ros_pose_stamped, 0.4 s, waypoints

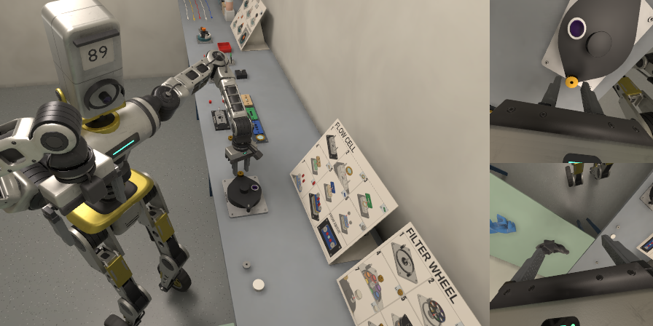R 327 -236 1313, 0 0 -100, 0 100 0, 110. L 262 370 916, 0 0 -100, -44 -90 0, 38. Base. Camera 769 -427 1833, -38 62 -68, 84 55 3
right_pose: {position: {x: 0.3274, y: -0.2359, z: 1.3127}, orientation: {x: 0.000, y: -1.000, z: -0.001, w: 0.001}}
right_gripper: {position: 0.1100}
left_pose: {position: {x: 0.2623, y: 0.3696, z: 0.9156}, orientation: {x: -0.974, y: 0.225, z: 0.000, w: 0.001}}
left_gripper: {position: 0.0385}
base: {forward: 0.0000, left: 0.0000, turn_left: 0.000}

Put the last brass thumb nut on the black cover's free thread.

right_pose: {position: {x: 0.3269, y: -0.2359, z: 1.3123}, orientation: {x: 0.000, y: -1.000, z: -0.001, w: 0.000}}
left_pose: {position: {x: 0.2449, y: 0.3883, z: 0.9340}, orientation: {x: -0.995, y: 0.102, z: 0.000, w: 0.001}}
